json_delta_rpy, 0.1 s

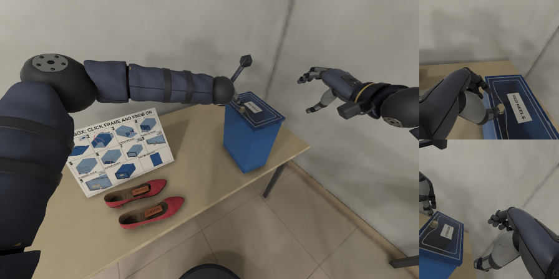R 567 -300 453, 62 17 -77, 74 20 64, 80, tips 15 -1 124, 20 94 125, 4 95 126, -13 95 122, -27 93 108. L 667 -104 374, 36 -61 -70, -86 -51 0, 19, tips 15 -23 125, 15 -70 125, 6 -44 75, -10 -40 67, -22 -39 60. Base. Head 0 45. Camera 131 -1 696, 71 0 -71, 0 -100 0

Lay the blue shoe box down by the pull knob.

{"left": {"position": {"x": 0.8, "y": -2.9, "z": -3.6}, "rotation": {"roll": 0.0, "pitch": 0.0, "yaw": -0.3}, "grip": 0.20}}
